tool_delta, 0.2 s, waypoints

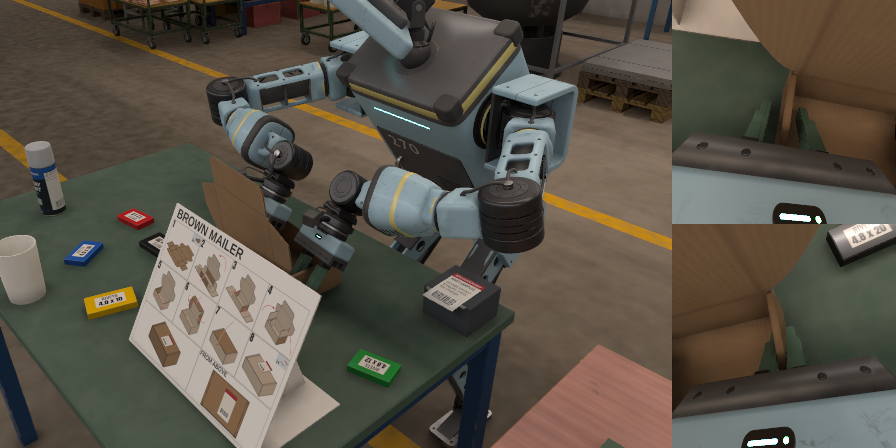R -195 703 1118, -48 79 -38, -61 0 79, 8. L -71 695 958, -50 77 -39, -60 2 80, 36. Base. Camera 727, 0 50 87, 100 0 0

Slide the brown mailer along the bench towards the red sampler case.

R500499502500501500498 L500499500 B508486515
